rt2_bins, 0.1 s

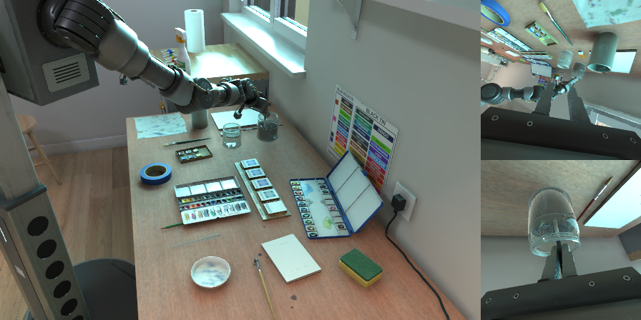R 789 -314 114, 69 -12 -72, 17 99 0, 6. L 582 104 222, 12 -87 -47, 98 18 -9, 26. Base. Camera -455 -1044 786, 70 48 -53, 57 -82 0

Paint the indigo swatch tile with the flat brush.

0 132 125 128 128 128 128 255 128 128 128 128 128 128 194 128 128 128
